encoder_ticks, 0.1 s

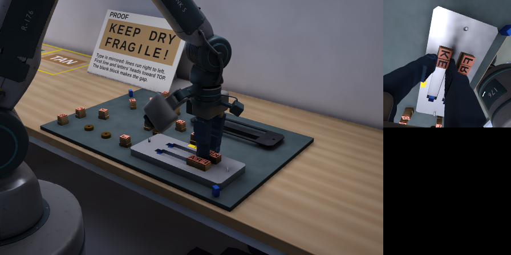R joints 20 21 121 1 38 -113, 453 -149 44, 0 1 -100, -100 -4 0, 20. Torso joints 125. Base. Camera -260 -699 523, 70 58 -41, 64 -77 1
2273,2291,3420,2058,2481,766,20,125,0,0,2048

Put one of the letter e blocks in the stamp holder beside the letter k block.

2273,2292,3421,2050,2482,772,36,125,0,0,2048
